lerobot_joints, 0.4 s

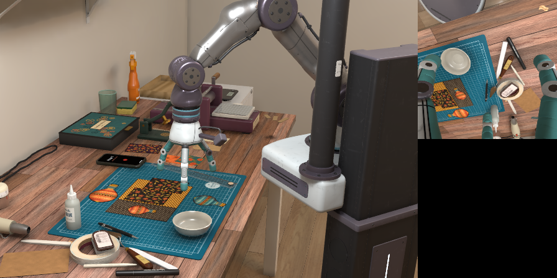R joints -81 34 98 47 -9, 117 380 220, 0 0 -100, 0 100 0, 119, tips 0 -69 123, 59 34 123, -59 34 123. Torso joints 649. Camera -930 918 743, 81 -46 -35, -49 -87 2
{"j1.pos": -81.3, "j2.pos": 34.1, "j3.pos": 98.4, "j4.pos": 47.5, "j5.pos": -8.7, "grip.pos": 100, "thumb_x.pos": 0.0, "thumb_y.pos": -68.5, "thumb_z.pos": 123.2, "index_x.pos": 59.2, "index_y.pos": 34.2, "index_z.pos": 123.3, "middle_x.pos": -59.2, "middle_y.pos": 34.2, "middle_z.pos": 123.3, "t1.pos": 649.0}

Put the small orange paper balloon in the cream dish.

{"j1.pos": -78.6, "j2.pos": 35.5, "j3.pos": 98.5, "j4.pos": 45.6, "j5.pos": -16.9, "grip.pos": 84, "thumb_x.pos": 0.0, "thumb_y.pos": -56.5, "thumb_z.pos": 123.2, "index_x.pos": 49.2, "index_y.pos": 28.2, "index_z.pos": 123.3, "middle_x.pos": -49.2, "middle_y.pos": 28.2, "middle_z.pos": 123.3, "t1.pos": 648.9}
